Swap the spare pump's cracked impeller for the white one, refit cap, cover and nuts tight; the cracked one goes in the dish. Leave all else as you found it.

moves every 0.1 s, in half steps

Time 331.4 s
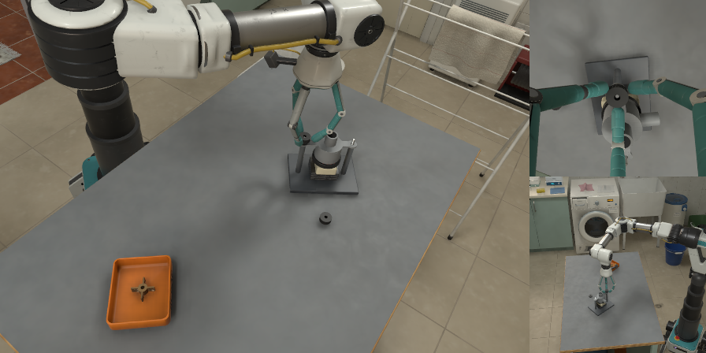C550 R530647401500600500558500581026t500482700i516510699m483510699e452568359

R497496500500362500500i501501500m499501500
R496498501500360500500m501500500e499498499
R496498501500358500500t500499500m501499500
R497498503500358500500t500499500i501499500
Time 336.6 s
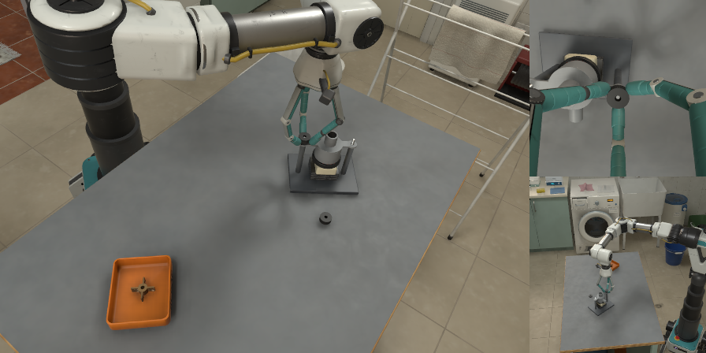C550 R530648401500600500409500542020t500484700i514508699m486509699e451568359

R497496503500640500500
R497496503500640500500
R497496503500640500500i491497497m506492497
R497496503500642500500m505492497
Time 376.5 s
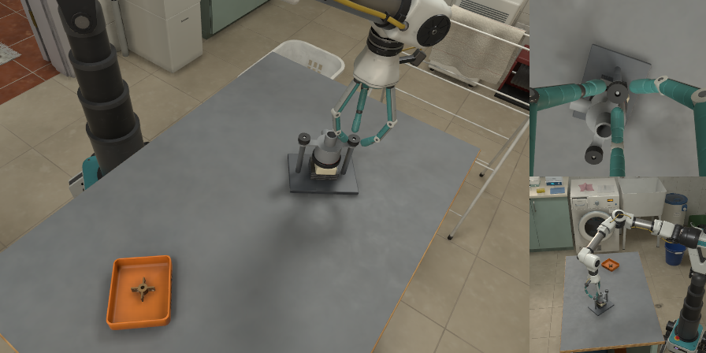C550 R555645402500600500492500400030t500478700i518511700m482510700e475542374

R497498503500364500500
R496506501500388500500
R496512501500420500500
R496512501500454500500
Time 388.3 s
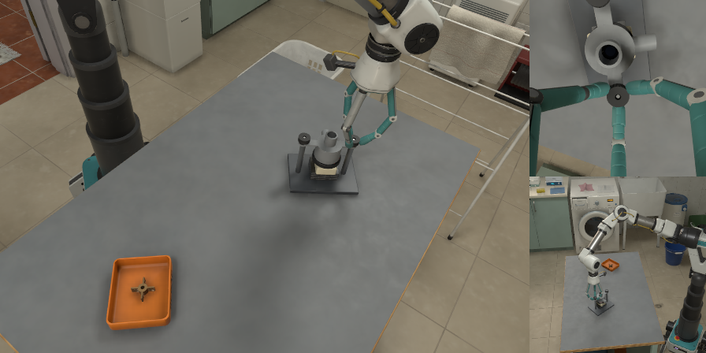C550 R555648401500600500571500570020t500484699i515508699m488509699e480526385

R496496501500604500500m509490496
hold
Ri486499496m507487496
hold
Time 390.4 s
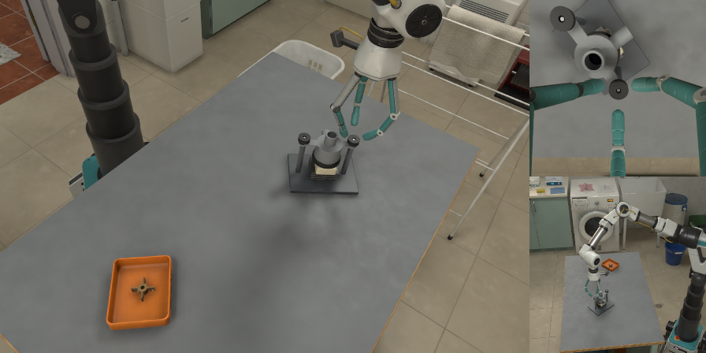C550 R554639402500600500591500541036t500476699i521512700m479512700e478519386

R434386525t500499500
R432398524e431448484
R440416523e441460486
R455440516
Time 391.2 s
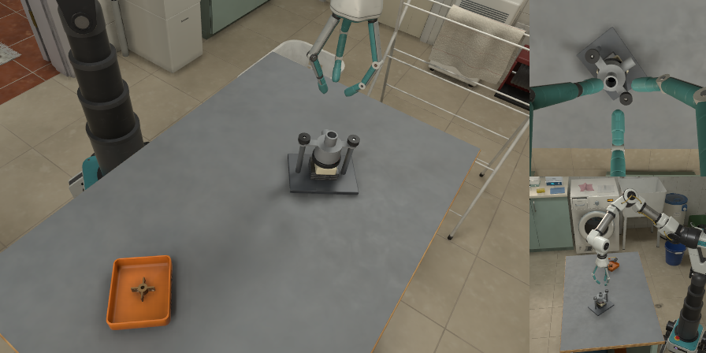C550 R541619407500600500591500541036t500475699i521512700m479512700e463506384

hold
hold
hold
hold
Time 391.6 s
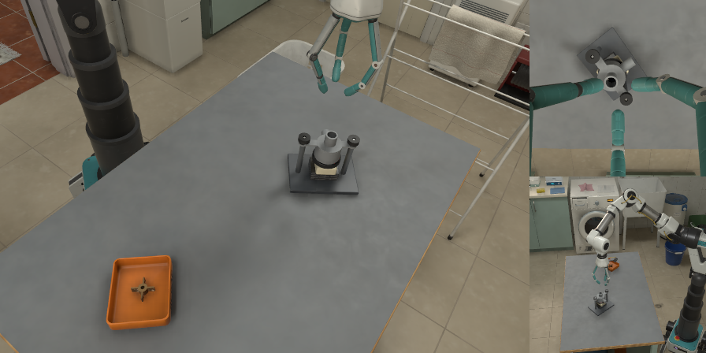C550 R541618407500600500591500541036t500475699i521512700m479512700e463506384

hold
hold
hold
hold
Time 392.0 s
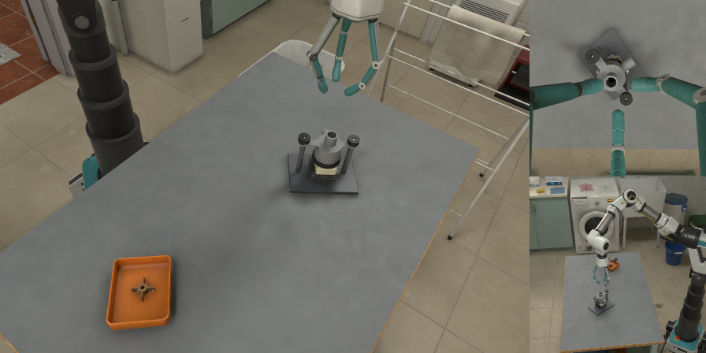C550 R541618407500600500591500541036t500475699i521512700m479512700e463506384

done
